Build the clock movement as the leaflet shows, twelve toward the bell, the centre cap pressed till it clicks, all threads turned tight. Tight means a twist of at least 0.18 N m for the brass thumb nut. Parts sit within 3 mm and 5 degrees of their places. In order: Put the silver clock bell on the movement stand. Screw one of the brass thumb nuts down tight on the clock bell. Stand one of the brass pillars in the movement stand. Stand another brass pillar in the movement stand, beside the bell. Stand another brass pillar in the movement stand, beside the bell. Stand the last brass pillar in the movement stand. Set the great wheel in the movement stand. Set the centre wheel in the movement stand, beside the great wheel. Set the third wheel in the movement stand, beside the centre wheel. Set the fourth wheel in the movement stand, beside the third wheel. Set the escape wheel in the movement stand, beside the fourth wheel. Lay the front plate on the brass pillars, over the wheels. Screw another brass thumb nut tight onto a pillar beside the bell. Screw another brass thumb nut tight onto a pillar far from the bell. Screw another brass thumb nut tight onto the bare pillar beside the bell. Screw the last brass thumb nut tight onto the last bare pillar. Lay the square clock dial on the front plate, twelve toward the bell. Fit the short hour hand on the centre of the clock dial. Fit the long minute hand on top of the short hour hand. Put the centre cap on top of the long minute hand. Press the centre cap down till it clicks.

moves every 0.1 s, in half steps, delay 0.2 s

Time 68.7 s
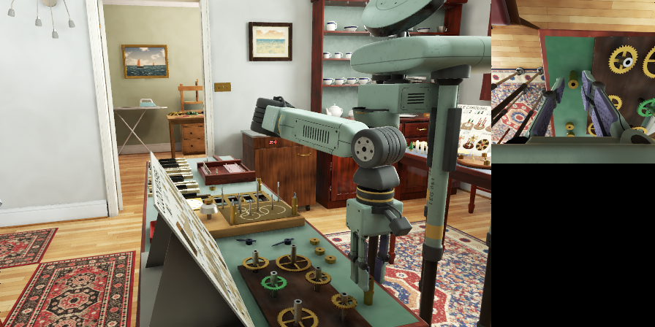C513 R554590403500600501404500472030e512521483

R500506500500500500500
hold
hold
hold
R500496500
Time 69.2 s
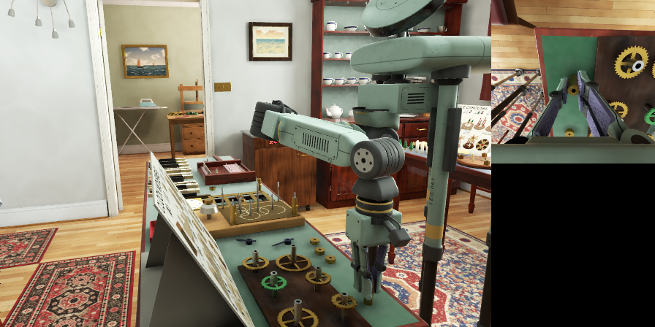C513 R554593403500600500404500472015e512522483

R500476500
R500448500
R497412502
R493386509
R480378528
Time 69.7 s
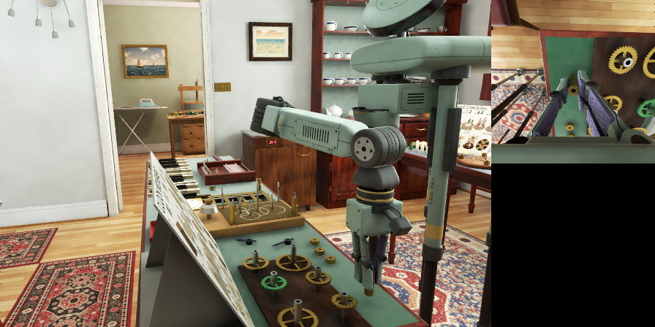C513 R554582403500600500404500472015e513518484

R464386552
R443416581e482474590
R431448602
R422478615
R419494618
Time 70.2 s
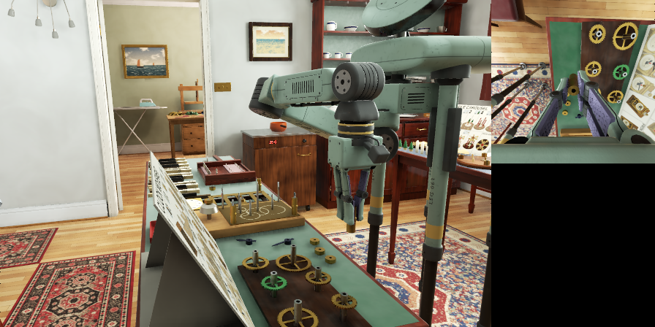C513 R543558419500600499404500472015e511508503

R421500617
R420502616
R419502618
R419502618
R421502617e529524618
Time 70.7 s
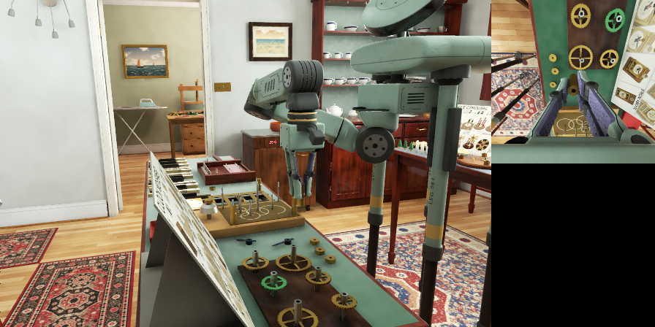C513 R523557449500600499404500472015e509514537

R419502618e544506616
R419502618e550502607
R420500616e558492596
R418502617e558496584
R420502616e549508571
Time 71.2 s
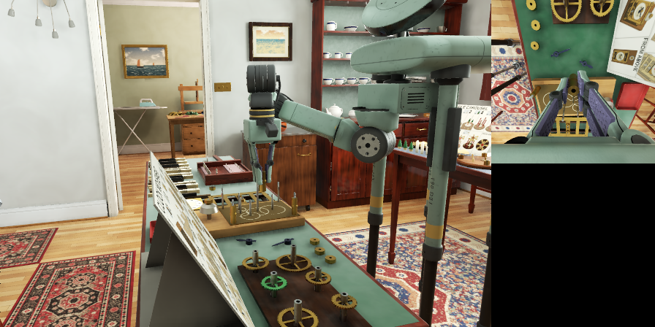C513 R502557479500600500404500472015e520516566

R421504617e553496561
R422506615e550492552
R429512603e537504538
R439522588
R457534561
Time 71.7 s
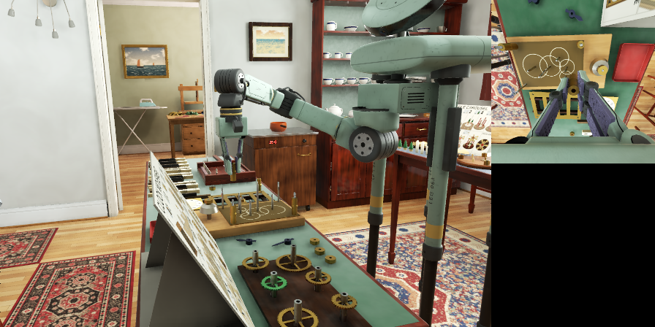C513 R482558509501600500404500472015e533517581

R476538533
R491526512
hold
R500500500
hold
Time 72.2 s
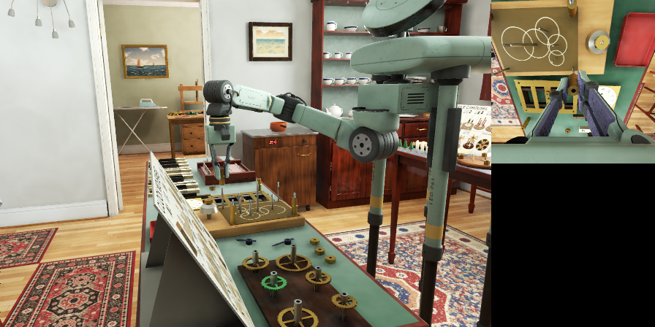C513 R476565518500600500404500472015e534521584

R499502498
R499506498
R500512500
R500516500
R500516500
